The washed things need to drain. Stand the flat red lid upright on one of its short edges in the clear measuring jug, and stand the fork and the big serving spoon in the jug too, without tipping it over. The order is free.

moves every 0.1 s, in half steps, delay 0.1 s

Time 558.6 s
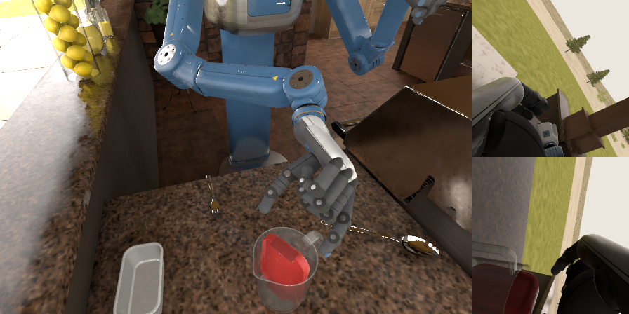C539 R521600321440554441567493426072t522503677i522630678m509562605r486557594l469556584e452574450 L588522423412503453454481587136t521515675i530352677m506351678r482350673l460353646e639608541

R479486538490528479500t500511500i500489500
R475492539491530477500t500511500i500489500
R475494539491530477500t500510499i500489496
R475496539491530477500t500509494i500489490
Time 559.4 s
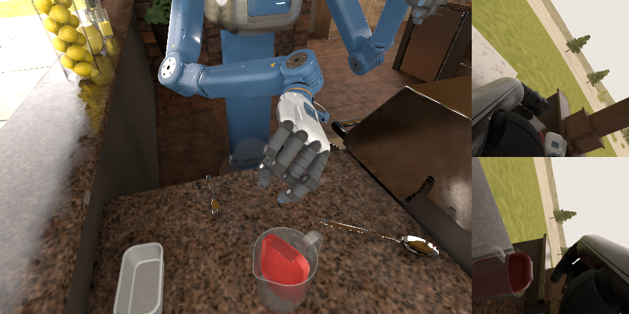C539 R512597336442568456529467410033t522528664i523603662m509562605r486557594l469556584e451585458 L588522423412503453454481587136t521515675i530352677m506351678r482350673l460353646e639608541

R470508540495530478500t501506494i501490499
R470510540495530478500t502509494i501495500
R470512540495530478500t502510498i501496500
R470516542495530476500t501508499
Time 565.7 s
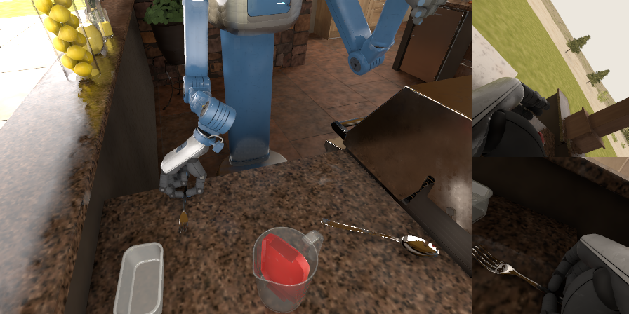C539 R454655385502598481401500489000t525553651i527580653m509562594r487557585l470558576e453621508 L588522423412503453453481587136t521515675i530352677m506351678r482350673l460353646e639608541

R500498502t499500501i499499501m500501497r499501498l500501498
R500496502i499500501m500501501r500502500l500500501
Rt500501501i500499501m500500504r500501502l500499503
Rr500501503
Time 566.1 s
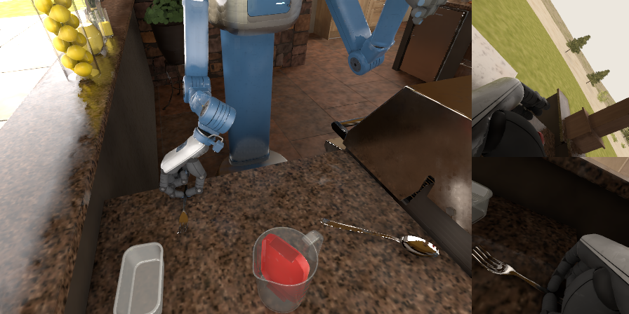C539 R454654385502598481401500489000t525554652i526580655m509562591r486558582l469559574e453621508 L588522423412503453454481587136t521515675i530352677m506351678r482350673l460353646e639608541

Ri500498500
Rt500502500l501500500
hold
Rl501500500
Ri500497499m500500501
Rm500500502r500500501l501499501
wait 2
R500494502
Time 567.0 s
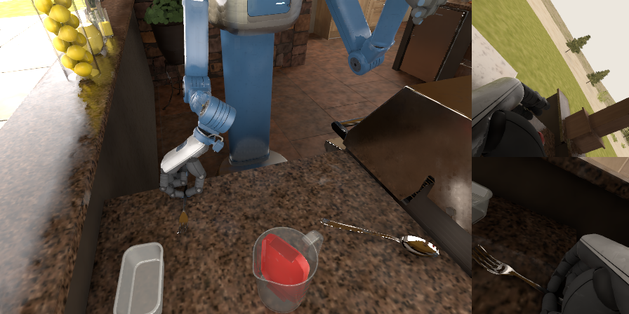C539 R454654385502598481401500489000t525554653i526579655m509562597r486559586l470557578e453621508 L588522423412503453454481587136t521515675i530352677m506351678r482350673l460353646e639608541

R500488500
R500476500t500502499e495494485
R500460498t500503499m500501499r500500499l500501499
R499442494i500497499m500501497r499501497l500501498
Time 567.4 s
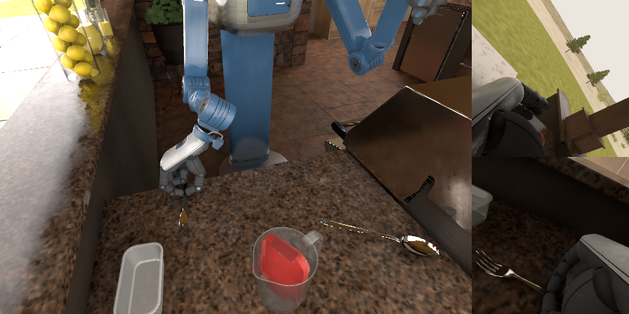C539 R454651385502598480401500489000t525554653i526579655m509562597r486559586l470557578e453621507 L588522422412503453453481586136t521515675i530352677m506351678r482350673l460353646e639608541

R501428488t501504499i501496499m500500496r499501496l500501497
R503418478t501503499i501497499m500500496r500501496l500501497
R505414470t501505498i501496498m500501496r500501497l500501497e504470437
R506412458i501495497r500501497
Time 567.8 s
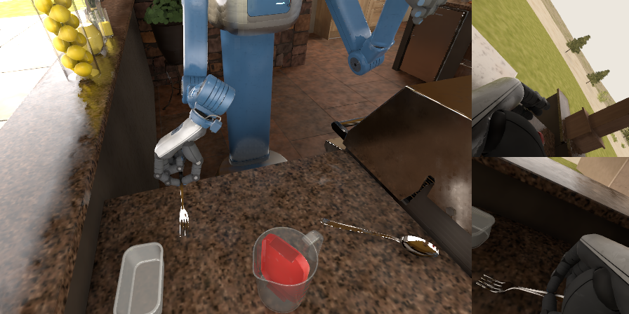C539 R454635381502598480401500489000t525554654i527579656m510562592r486560582l469558574e454618500 L588522423412503453453481586136t521515675i530352677m506351678r482350673l460353646e639608541

R505414452i500496498m500501498r499501498l500501498
R504426458i501495497
R503444470i501496498m500500499r500501499
R502468484t501506497i501495497
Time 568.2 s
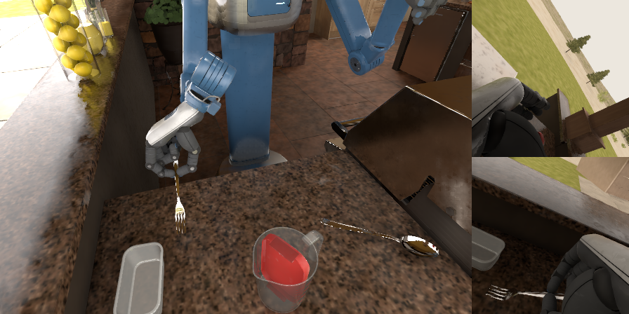C539 R455618371502598481401500490000t525554654i526579656m510564590r485561580l468559572e456609484 L588522422412503453453481586136t521515675i530352677m506351678r482350673l460353646e639608541

Rt501503498i500497498
hold
Rm500500501r500500501l501500501
R500496502498498501500
